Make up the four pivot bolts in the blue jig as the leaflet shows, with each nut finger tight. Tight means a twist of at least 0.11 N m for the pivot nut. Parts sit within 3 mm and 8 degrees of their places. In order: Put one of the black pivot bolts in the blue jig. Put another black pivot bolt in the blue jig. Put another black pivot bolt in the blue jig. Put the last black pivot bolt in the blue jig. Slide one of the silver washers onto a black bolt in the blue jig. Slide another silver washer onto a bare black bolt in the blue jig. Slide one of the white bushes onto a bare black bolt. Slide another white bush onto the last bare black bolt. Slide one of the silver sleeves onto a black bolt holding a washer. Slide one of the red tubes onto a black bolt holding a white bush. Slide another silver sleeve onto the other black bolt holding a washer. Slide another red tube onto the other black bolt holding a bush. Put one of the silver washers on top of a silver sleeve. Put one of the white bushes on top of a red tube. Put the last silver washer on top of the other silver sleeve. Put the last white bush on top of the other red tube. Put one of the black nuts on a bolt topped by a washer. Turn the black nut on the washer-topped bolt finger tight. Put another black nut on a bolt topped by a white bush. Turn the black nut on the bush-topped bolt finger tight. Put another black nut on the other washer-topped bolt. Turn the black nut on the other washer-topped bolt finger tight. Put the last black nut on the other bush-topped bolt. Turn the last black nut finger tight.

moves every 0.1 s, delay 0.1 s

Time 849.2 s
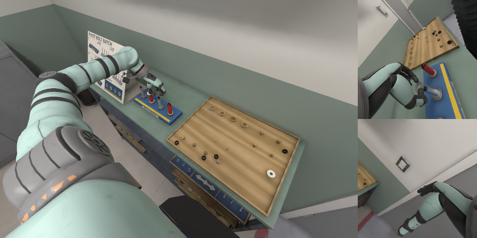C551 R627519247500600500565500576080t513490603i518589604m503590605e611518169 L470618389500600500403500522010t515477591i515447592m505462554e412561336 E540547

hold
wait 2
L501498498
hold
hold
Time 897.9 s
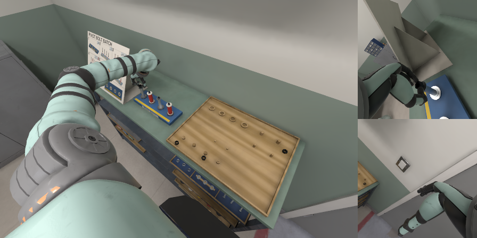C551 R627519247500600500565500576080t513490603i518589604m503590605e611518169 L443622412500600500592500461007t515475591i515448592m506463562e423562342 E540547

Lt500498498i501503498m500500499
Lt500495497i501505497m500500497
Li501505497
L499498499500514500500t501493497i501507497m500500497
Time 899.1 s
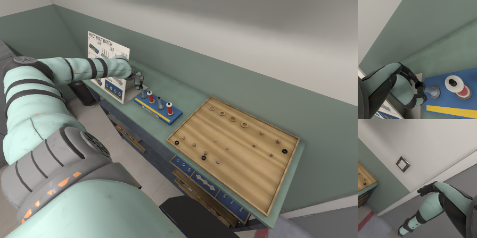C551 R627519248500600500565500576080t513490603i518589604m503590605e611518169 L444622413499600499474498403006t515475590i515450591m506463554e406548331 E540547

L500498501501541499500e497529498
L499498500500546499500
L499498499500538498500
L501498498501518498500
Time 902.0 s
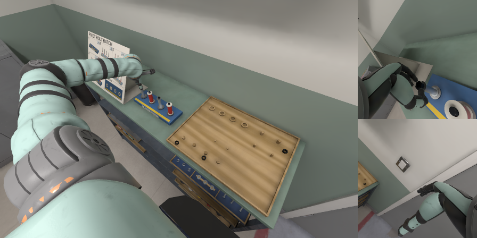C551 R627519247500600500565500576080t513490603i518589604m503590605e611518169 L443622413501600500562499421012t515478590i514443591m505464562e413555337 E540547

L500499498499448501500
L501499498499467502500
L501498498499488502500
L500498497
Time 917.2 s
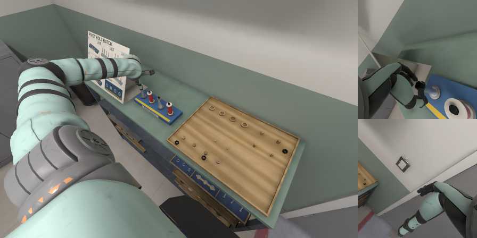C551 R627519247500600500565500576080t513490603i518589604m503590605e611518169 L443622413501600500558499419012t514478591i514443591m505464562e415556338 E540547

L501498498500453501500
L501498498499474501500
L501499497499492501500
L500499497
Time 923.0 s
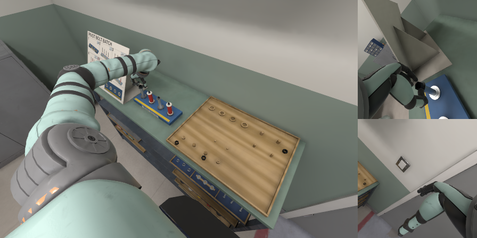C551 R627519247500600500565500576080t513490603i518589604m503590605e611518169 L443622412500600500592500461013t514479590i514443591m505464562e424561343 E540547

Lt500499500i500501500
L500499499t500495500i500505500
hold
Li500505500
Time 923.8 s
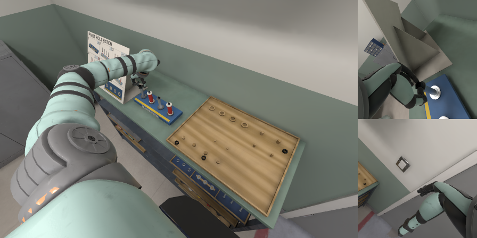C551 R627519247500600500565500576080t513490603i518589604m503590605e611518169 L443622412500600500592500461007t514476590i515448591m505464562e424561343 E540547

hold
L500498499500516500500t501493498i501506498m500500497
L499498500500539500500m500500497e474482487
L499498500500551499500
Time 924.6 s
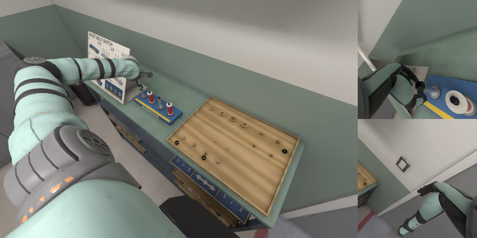C551 R627519248500600500565500576080t513490603i518589604m503590605e611518170 L444623413499600499505499400005t515475590i515449591m506464556e408548333 E540547

L500498500500542499500
L500498501501537499500
L501498501501539499500m500499499e496529498
L500498500500544499500
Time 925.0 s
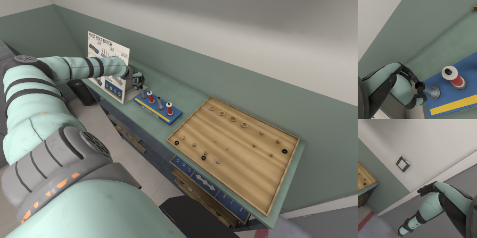C551 R627519247500600500565500576080t513490603i518589604m503590605e611518169 L444623413498600499446499416006t515475590i515449591m506463554e406552331 E540547

L498498499500538498500
L500498499501520498500
hold
hold
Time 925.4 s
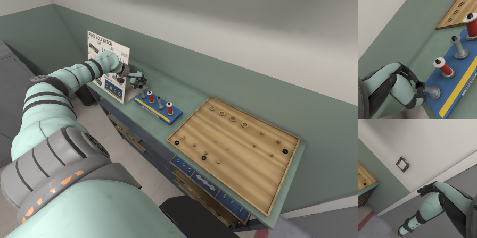C551 R627518247500600500565500576080t513490603i518589604m503590605e611518169 L444622413500600500420500440006t515475590i515449591m506463553e408561332 E540547

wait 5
Lt500496499i500504499
Lt500499500i500501500
Lt500501500i500499500
Lt500502500i500498500
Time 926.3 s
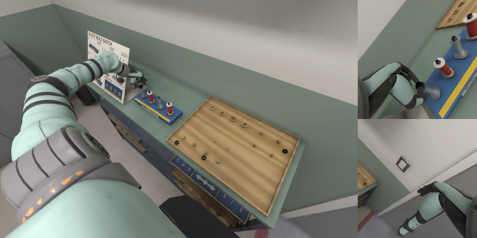C551 R627519247500600500565500576080t513490603i518589604m503590605e611518169 L444622413500600500420500439008t515476591i515448592m506463553e408561332 E540547

Lt500503500i500498499
Lt500503501i500497500
Lt500503500i500497500
Lt500501500i500497500m500501504
L500498499500490500500m500501506
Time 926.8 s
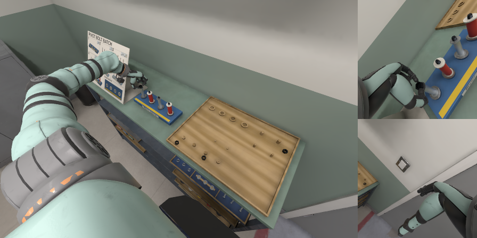C551 R627519247500600500565500576080t513490603i518589604m503590605e611518169 L444622413500600500420500439013t515479591i515445592m506463554e408561332 E540547

L500498499500470501500i499498500m500501506
L500498498500458501500m500500505
L500498497500458499500
L500498497500461499500
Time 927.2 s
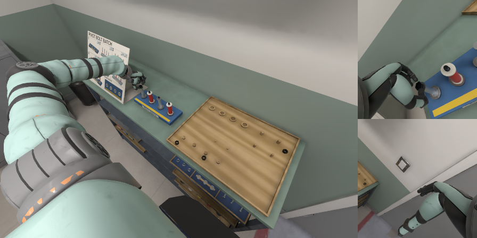C551 R627519247500600500565500576080t513490603i518589604m503590605e611518169 L444623413499600499463499407013t515479591i514443592m506464561e406548332 E540547

L499498498500460500500m500500501
L499498499501453500500
L499498500501447500500
L499498500501446501500
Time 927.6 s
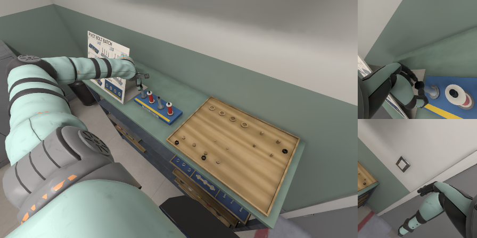C551 R627519247500600500565500576080t513490603i518589604m503590605e611518169 L443623413501600499532499405013t515479591i514443592m506464562e410550334 E540547

L499498499500445501500
L500498498499445501500
L501498497499455502500
L501498497500476502500
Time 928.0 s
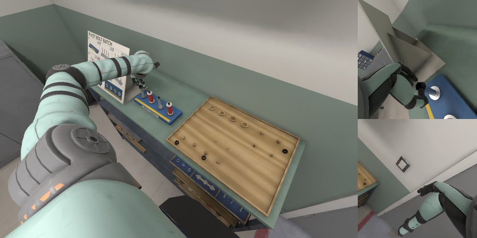C551 R627519247500600500565500576080t513490603i518589604m503590605e611518169 L443622413501600500590499456013t515479591i514443592m506464562e422560342 E540547

hold
L500499498499499500500
hold
hold
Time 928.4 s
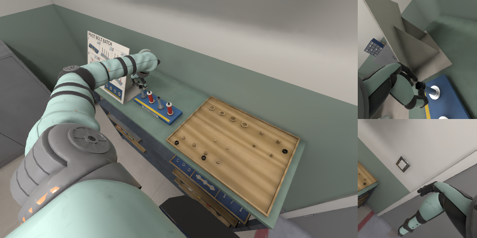C551 R627518247500600500565500576080t513490603i518589604m503590605e611518169 L443622412500600500592500461013t515479591i514443592m506464562e424561343 E540547

hold
hold
L499499499
hold
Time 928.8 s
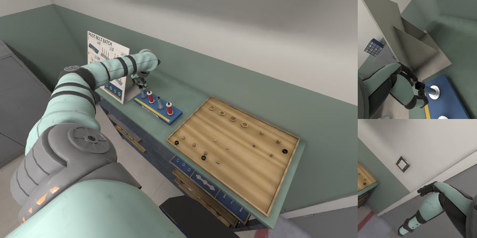C551 R627519247500600500565500576080t513490603i518589604m503590605e611518169 L443623412500600500592500461013t515479591i514443592m506464562e424562342 E540547

hold
hold
hold
Lt500495500i501504500
Li501505500
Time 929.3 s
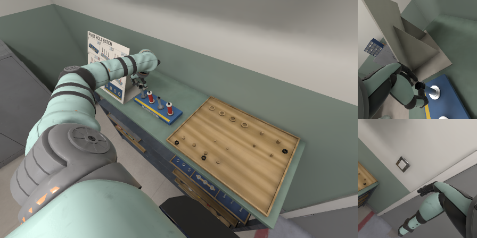C551 R627519247500600500565500576080t513490603i518589604m503590605e611518169 L443623412500600500592500461012t515478591i514443592m506464562e424562343 E540547

Li501505500
Li500505500
Lt500503500i500501500
Lt500500498i500502498
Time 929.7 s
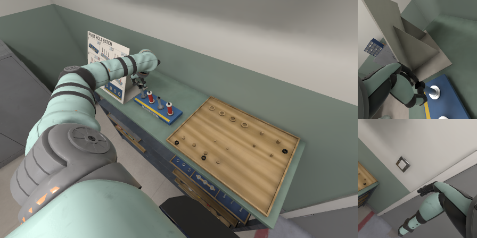C551 R627519247500600500565500576080t513490603i518589604m503590605e611518169 L443623412500600500592500461007t515476591i515448592m506464562e424562343 E540547

Lt500496497i501504497m500500498
Lt500494497i501506497m500500497
L499498499500508500500i501505498
L499498499500530500500t500494498i501506498m500500497
L499498499500547500500m500500497
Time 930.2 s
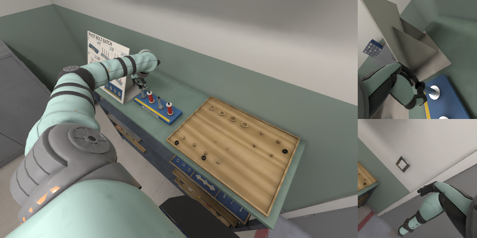C551 R627519247500600500565500576080t513490603i518589604m503590605e611518169 L443623412500600499587500451006t515475590i515449591m506464559e419559340 E540547

L499498499500553499500e471474483
L500499499500555499500i501507497m500500497
L501499499500555499500
L501499499500552499500
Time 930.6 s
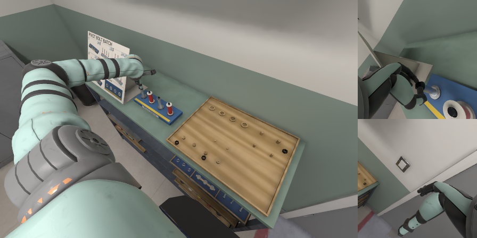C551 R627519247500600500565500576080t513490603i518589604m503590605e611518169 L443623413499600499524499403005t515475590i515449591m506464556e409549333 E540547

L500499500500545499500m500499498
L499499500500539499500
L500498501501538499500e496518497
L500498501501542499500
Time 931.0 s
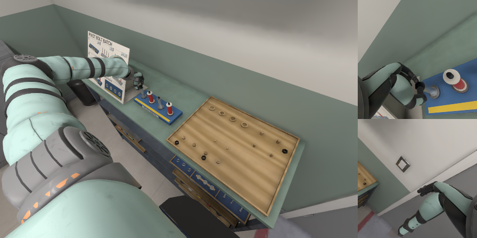C551 R627519247500600500565500576080t513490603i518589604m503590605e611518169 L444623413498600499458498409006t515475590i515449591m506463553e406550331 E540547

L499498499500543499500
L500499498501527498500
L501499498501510499500
L501499498500502500500
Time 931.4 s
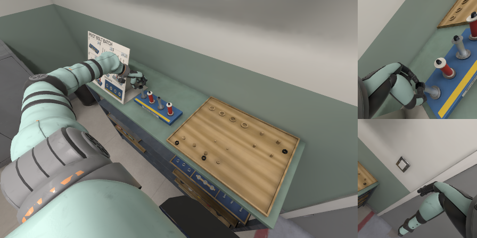C551 R627519247500600500565500576080t513490603i518589604m503590605e611518169 L444623413500600501421501439006t515475590i515449591m506463553e408561332 E540547

hold
Lt501495498i501505498
Lt500498499i500502499
Lt500501500i500499500
hold
Lt500503500i500498500
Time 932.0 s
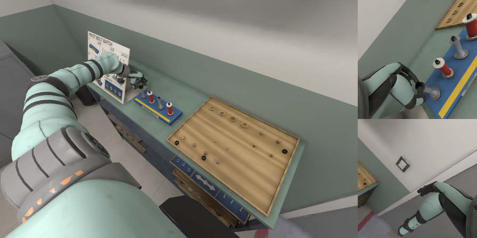C551 R627519248500600500565500576080t513490603i518589604m503590605e611518169 L444623413500600500420501440007t515476590i515448592m506463553e408561332 E540547

Lt500503500i500498500
Lt499504500i499497500
Li499496500m500500501
L499498499500497500500t499500500m500501504
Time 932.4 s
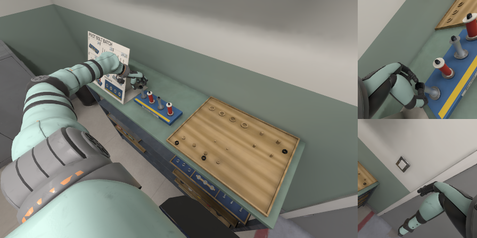C551 R627519247500600500565500576080t513490603i518589604m503590605e611518169 L444623413500600500420501440013t514480590i514445592m506463553e408561332 E540547

L499498500499480501500t500499500m500501506
L499498500500461501500m500501506
L500498498501457500500m500500505
L500497496500461499500
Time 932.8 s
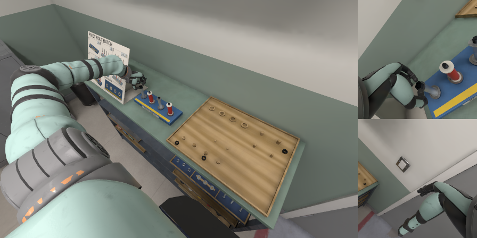C551 R627519247500600500565500576080t513490603i518589604m503590605e611518169 L444623413499600500457499410012t514479590i514443592m506464560e407549332 E540547

L500497497500462499500
L499498499500456500500
L498498500501449501500m500500501
L499498500501446501500
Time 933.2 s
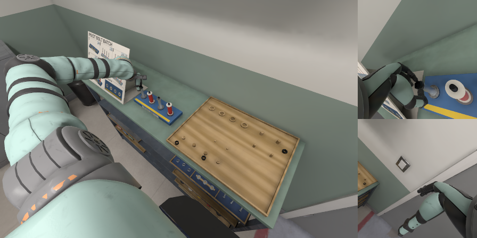C551 R627519248500600500565500576080t513490603i518589604m503590605e611518169 L443623413500600499522499403013t514479590i514443592m506464562e409549334 E540547

L500498499500446501500
L500498498500445501500
L500498498500447501500
L501498498499465501500
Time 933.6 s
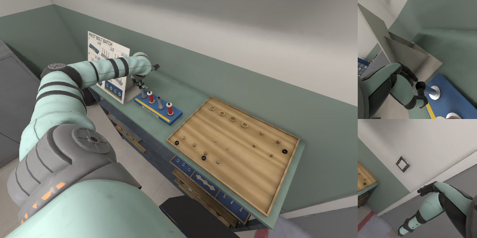C551 R627519247500600500565500576080t513490603i518589604m503590605e611518169 L443623413501600500587499451013t514479590i514443592m506464562e421560341 E540547

L502498498499486501500
hold
hold
L499499498
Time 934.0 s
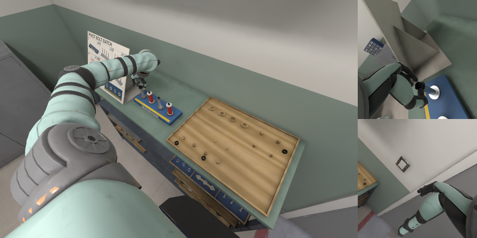C551 R627519247500600500565500576080t513490603i518589604m503590605e611518169 L443623412500600500592500462013t514479590i514443592m506464562e424561343 E540547

hold
hold
L499499499
hold
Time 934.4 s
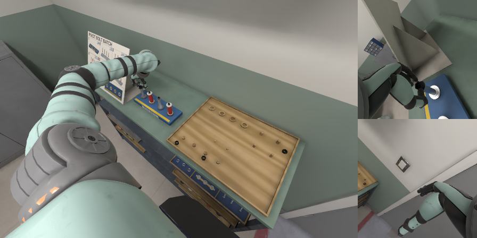C551 R627519247500600500565500576080t513490603i518589604m503590605e611518169 L443623412500600499592500461013t514479590i514443592m506464562e424561343 E540547

hold
Lt500499500i500502500
Lt501495500i501505500
hold
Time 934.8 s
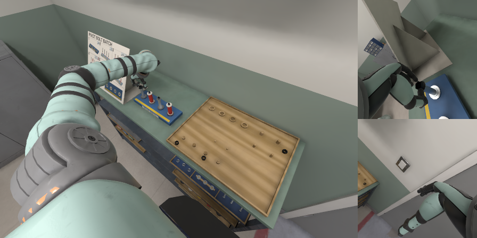C551 R627519247500600500565500576080t513490603i518589604m503590605e611518169 L443623412500600499592500461011t514477590i514445592m506464562e424561343 E540547

Li501505500
Lt500499500i500505500
Lt500501499i500502499
Lt500498499i501503498m500500498
